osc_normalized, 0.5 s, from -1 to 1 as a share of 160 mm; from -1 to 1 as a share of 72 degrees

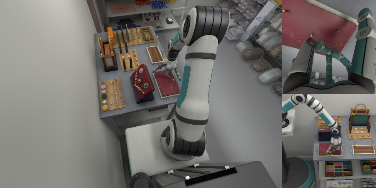R 576 -157 71, 0 0 -100, 84 -55 0, 9, tips 0 -12 132, 101 -33 138, 7 10 133, -7 10 132, -105 -34 136. Base. Head -12 60. Camera 8 172 825, 49 -10 -87, -21 -98 0

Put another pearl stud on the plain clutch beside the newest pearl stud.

[0.001, 0.002, -0.126, 0.000, 0.000, 0.000, 0.93, 0.000, 0.000, 0.000, 0.000, 0.000, 0.000, 0.000, 0.000, 0.000, 0.000, 0.000, 0.000, 0.000, 0.000, 0.000, 0.000, 0.000, 0.000, 0.000, 0.000]
